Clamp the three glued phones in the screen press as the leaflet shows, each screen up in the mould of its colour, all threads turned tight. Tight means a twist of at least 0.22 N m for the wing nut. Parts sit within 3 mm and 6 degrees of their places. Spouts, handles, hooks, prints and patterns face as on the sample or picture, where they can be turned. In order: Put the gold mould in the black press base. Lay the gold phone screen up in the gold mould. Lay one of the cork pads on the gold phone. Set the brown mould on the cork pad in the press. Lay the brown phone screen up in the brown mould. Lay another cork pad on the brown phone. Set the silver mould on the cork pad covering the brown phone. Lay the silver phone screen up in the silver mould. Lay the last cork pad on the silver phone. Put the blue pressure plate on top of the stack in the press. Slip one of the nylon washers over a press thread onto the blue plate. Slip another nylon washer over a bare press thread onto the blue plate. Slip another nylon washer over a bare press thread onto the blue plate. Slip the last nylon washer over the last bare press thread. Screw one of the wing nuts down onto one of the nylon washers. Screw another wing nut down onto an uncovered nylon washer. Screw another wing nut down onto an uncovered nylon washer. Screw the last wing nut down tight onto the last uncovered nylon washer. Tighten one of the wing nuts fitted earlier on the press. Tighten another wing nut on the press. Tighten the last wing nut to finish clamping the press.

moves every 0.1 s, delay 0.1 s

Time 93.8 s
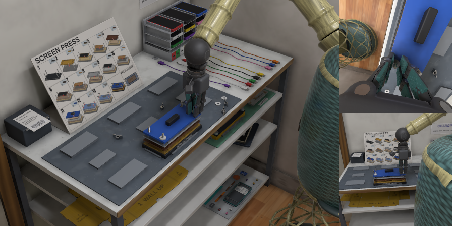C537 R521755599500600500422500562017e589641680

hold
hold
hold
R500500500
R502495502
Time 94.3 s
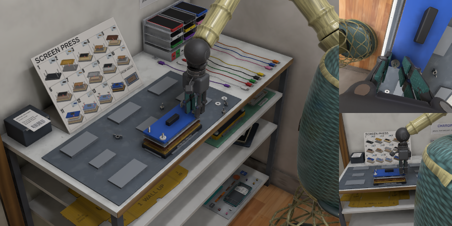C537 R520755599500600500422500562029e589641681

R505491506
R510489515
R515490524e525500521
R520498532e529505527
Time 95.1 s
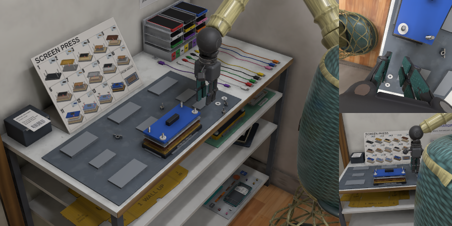C537 R534756620500600499422500562029e611645699

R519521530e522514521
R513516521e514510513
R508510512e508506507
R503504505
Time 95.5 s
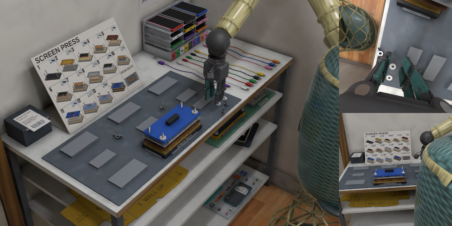C537 R542765632500600499422500562029e618650706

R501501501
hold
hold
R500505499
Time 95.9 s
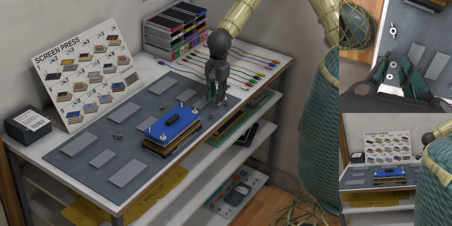C537 R543765633500600500422500562029e618650706

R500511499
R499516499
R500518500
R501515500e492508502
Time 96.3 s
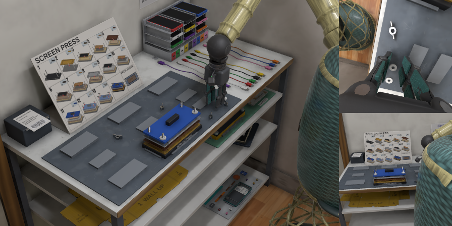C537 R542771633500600500422500562029e615652706

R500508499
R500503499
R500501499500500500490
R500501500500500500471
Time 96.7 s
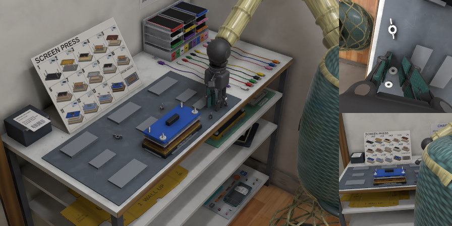C537 R543773633500600500422500562029e614653706

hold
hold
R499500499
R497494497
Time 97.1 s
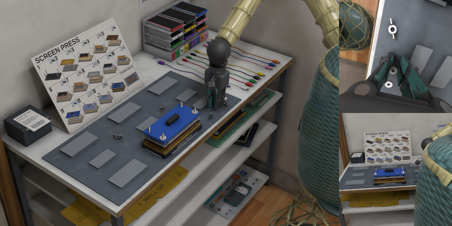C537 R542773633500600500422500562020e614653706

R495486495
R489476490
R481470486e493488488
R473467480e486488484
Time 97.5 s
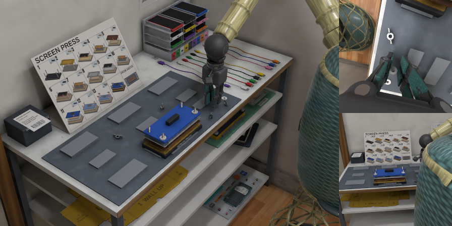C537 R537764629500600500422500562020e612649703

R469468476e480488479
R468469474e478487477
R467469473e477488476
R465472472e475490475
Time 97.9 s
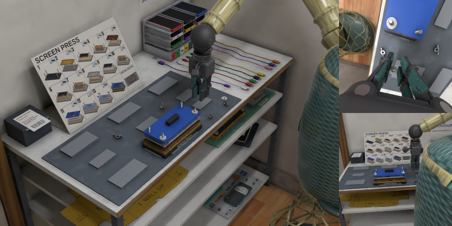C537 R523750618501600500422500562020e603643693

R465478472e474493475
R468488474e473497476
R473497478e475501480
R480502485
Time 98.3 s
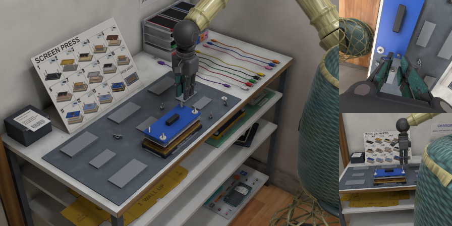C537 R508744606501600500422501562020e591641682

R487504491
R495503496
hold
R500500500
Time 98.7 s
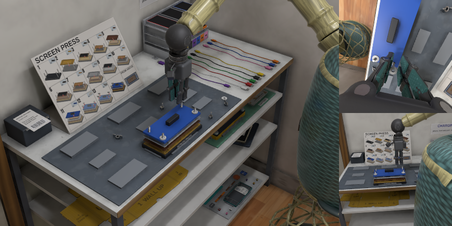C537 R506745604500600500422500562020e587642680

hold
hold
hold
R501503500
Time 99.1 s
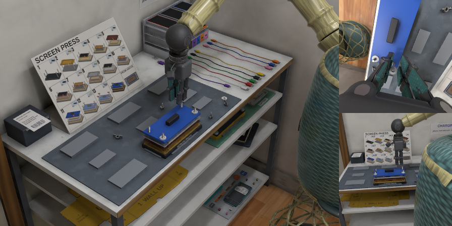C537 R506745604500600500422500562020e587642680

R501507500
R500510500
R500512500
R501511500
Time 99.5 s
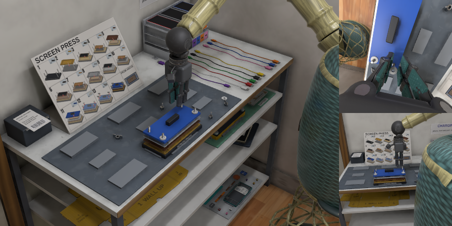C537 R506749605500600500422500562020e586643680

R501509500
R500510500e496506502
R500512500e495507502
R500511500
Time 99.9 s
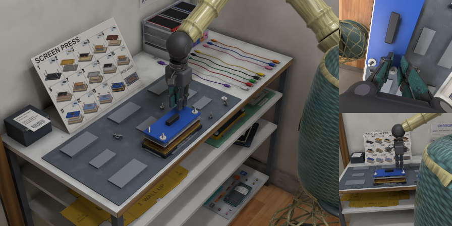C537 R506754605500600500422500562020e584645680

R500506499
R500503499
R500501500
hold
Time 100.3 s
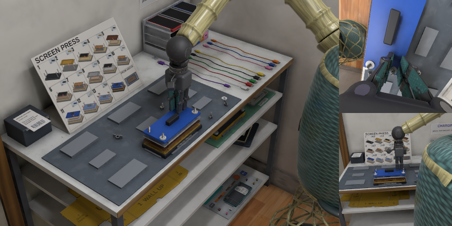C537 R506756605500600500422500562020e583646680

hold
R500500500500500500511
hold
hold
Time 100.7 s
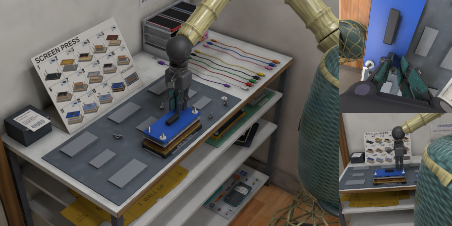C537 R506755605500600500422501562031e583646680

hold
R501499500
R503495502500503500500
R506490505500509500500
R513487511500520500500e518486503
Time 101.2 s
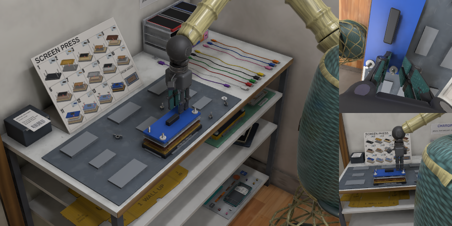C537 R507754605500600500424501565031e586644680

R520487518500531500500e527481505
R528493526500542500500e535476505
R534500531500550500500e538473503
R537506533500554500500e538473499
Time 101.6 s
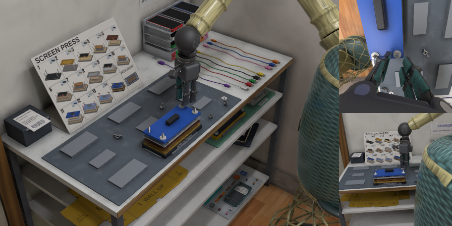C537 R517751615500600499468501595031e600634682

R536510532500555499500e535474495
R536512533501556499500e533474491
R536512533501556499500e530474486
R537513533500556500500e528473482
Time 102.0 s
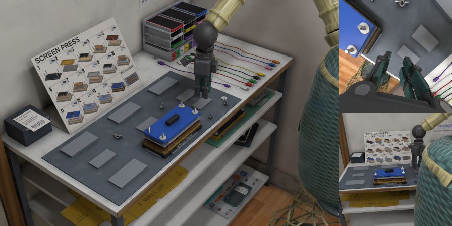C537 R535756631500600500558500581031e615622679

R536513532500554500500e524474478
R532514529501549499500e515478476
R527515525501543499500e507483477
R519512517501530499500e501488482
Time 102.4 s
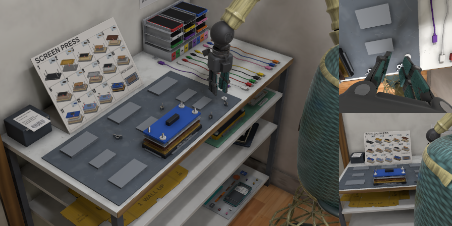C537 R548762642500600499596500527031e623613670

R511508511501518500500e498493487
R505504505501508500500e498497493
Re499499497
R500500499500500499500
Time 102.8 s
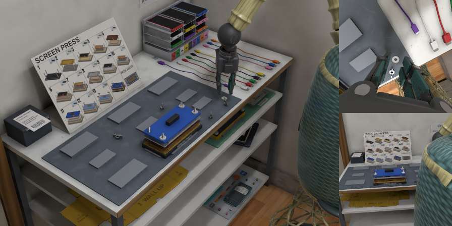C537 R553765646500600500600500503031e623611667

R500500499
R500500500500500500500
R500501500
R500505499
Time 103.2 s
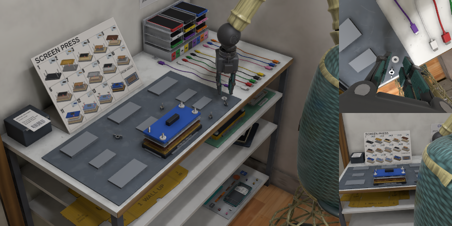C537 R553765646501600500600499503031e623611667

R500511498
R501516498
R501518498
R501513499
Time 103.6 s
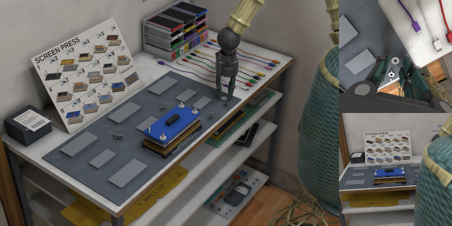C537 R553772645501600500600499503031e616613665

R500508499500500500469
hold
hold
hold
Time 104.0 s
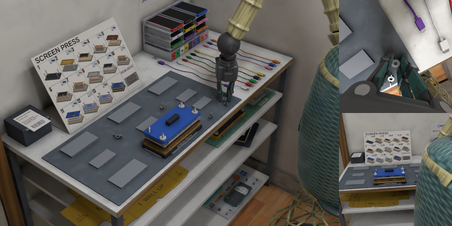C537 R553774645501600500600499503017e613613664

R500499500
R500493500
R499486499500499500500e515497505
R495478494500495500500e519497508
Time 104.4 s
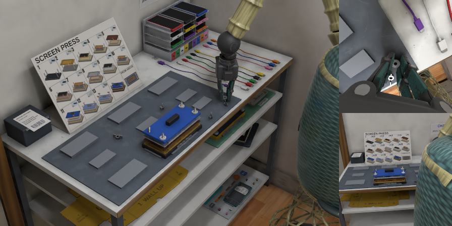C537 R553771645501600500600499503017e617613665

R489473488500490500500e518497508
R481473481500483500500e509501508
R475476474500476500500e498506510
R470479469500471500500e489510510
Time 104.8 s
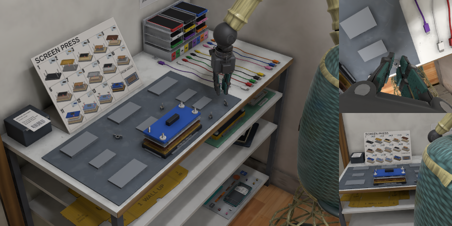C537 R544758636500600500594499534017e621613668

R467480465499469500500e483513509
R465480464499468500500e478514507
R465479464500468500500e476514505
R466480464500468500500
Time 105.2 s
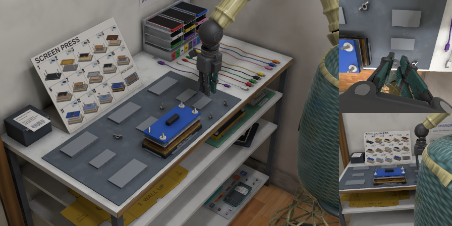C537 R530750622501600501572499570017e611618670

R466482464499467500500
R465485464499467500500e468517499
R464489464499468500500e465519496
R464494463499468500500e462520492
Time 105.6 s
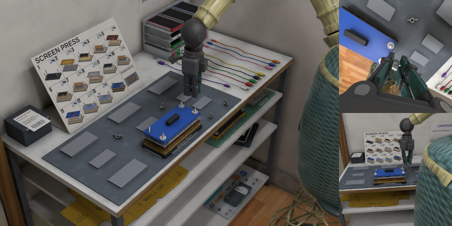C537 R514742607501600500529500596017e597625669

R464497462500468501500e460522489
R463499461500468501500e460523486
R463501461499468500500e460524483
R463501462499468501500e461525481
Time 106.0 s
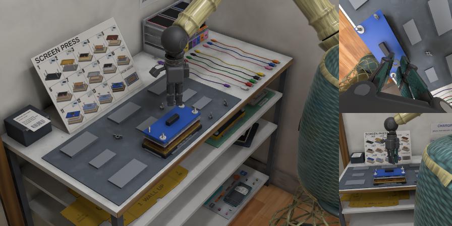C537 R496742588502600500475501597017e579635663

R464501462500468501500e463525480
R467505466500471501500e466525480
R472509472500476501500e472522482
R481508480500484501500e481516487
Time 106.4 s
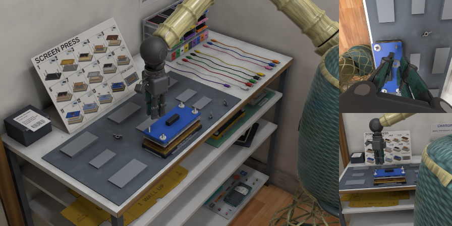C537 R483743576501600500441501581017e564646654

R489505488500490501500
R496502495
R500501498499499500500
R500500500
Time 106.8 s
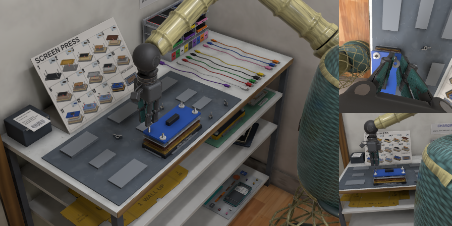C537 R480745572501600500434500575017e561649652

R500500501500500500500
R500500500
hold
R500502500
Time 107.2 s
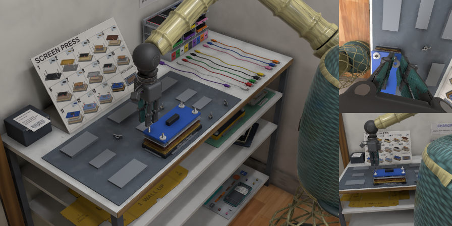C537 R480745572501600500434500575017e561649652

R500505500
R501509500
R501511500
R500512500
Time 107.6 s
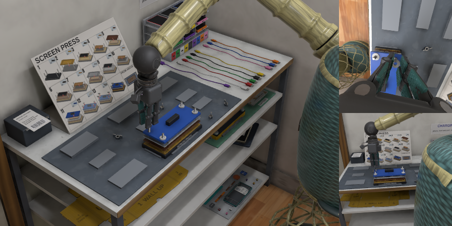C537 R480748573501600500434501575017e560650652

R500510500
R500509500
R500510500
R500511500e496507502
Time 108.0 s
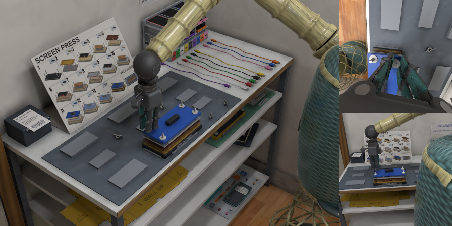C537 R480753573501600500434501575017e559651652

R500509500
R500505500
hold
R500500500
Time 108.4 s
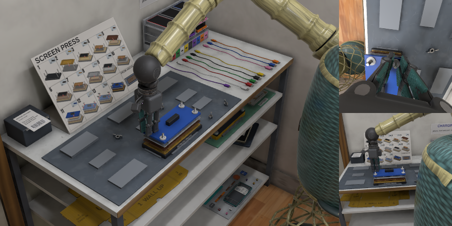C537 R480756573501600500434501575017e558653652

hold
hold
R500500500500500500512
hold
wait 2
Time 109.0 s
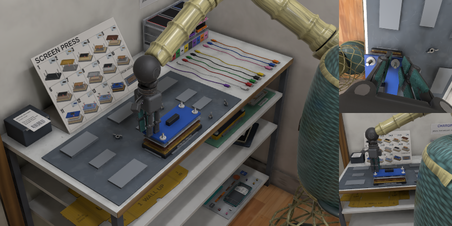C537 R480755573501600500434501575029e558653652

R500497500
R500491500
R498484501500495500500
R494479502500488500500
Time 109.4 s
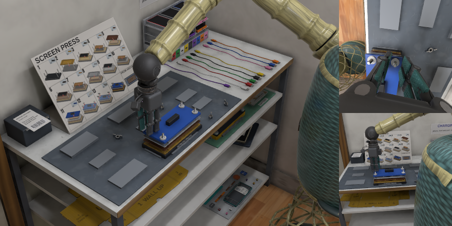C537 R480752573501600500431501573029e559652652

R488482504500479500497e498508507
R483490506500468500500e493518509
R479500508500459500500e489525509
R477507509500455500500e487529508
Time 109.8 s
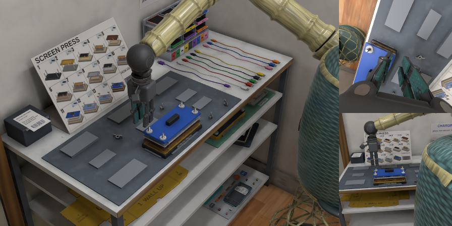C537 R473747576501600500406501535026e557658656

R477511509500454500500e486531506
R478513508500454501500e487530505
R478514508500453501500e488530504
R478515508500452500500e488529501
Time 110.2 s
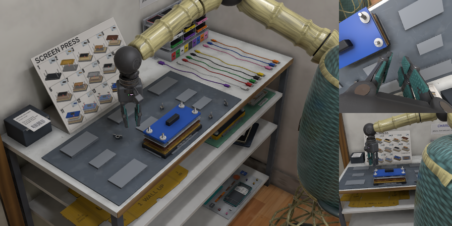C537 R463752580501600499406500465026e551672658

R479515509501453500500e489528500
R479516508500455501500e490526499
R481519507500458501500e491524498
R485517505500467501500e493519498
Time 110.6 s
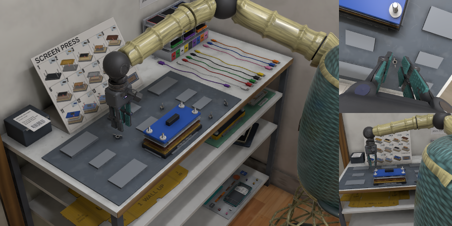C537 R453761584501600500455500411026e546684658

R490511504500479501500e496513500
R495505502500488500500
R499502501
hold
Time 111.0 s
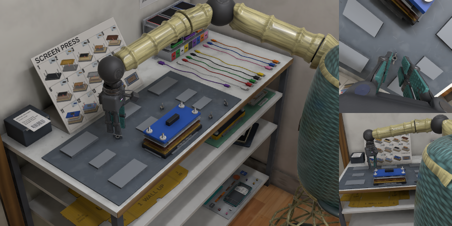C537 R451763585501600500469500405026e545688657

hold
R500500500
R500506500
R501513500500499500500
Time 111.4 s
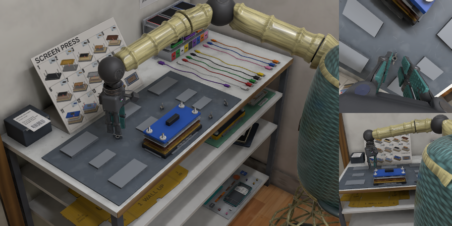C537 R451764585501600500469500405026e545688657

R501518501500498500500
R501519501
R501515500e499509502
R501509499500499501474e499507502
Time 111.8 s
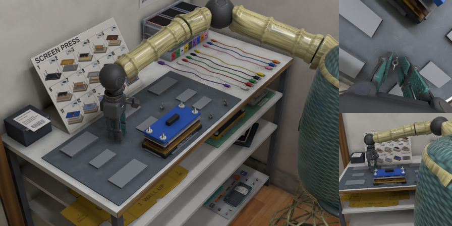C537 R452772585501600500470500405026e544692658

R500503500
R500500500500500500500
hold
R500499499
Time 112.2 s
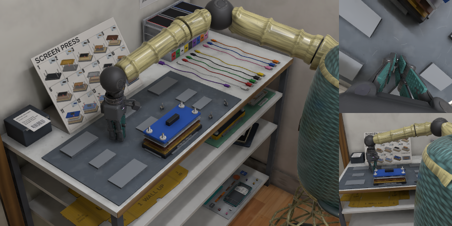C537 R451773585501600500471500404011e544693658

R502493499500498500500
R506484498500494500500
R512474495500487500500
R518466492500479500500e508484508
